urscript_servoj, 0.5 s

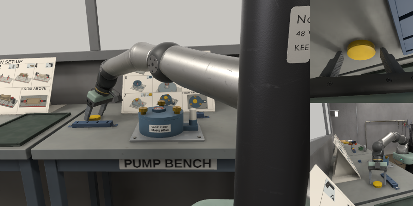R joints -40 73 -2 28 17 53 148, 658 565 19, 22 45 -87, -90 44 0, 72. Torso joints 477. Camera -237 225 272, 97 9 -22, 8 -100 -4
servoj([-0.6904, 1.2691, -0.0295, 0.4929, 0.3054, 0.9187, 2.5813])
rq_move(87)
set_torso([0.477])

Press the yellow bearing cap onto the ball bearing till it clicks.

servoj([-0.6903, 1.2696, -0.0289, 0.4964, 0.3060, 0.9137, 2.5795])
rq_move(154)
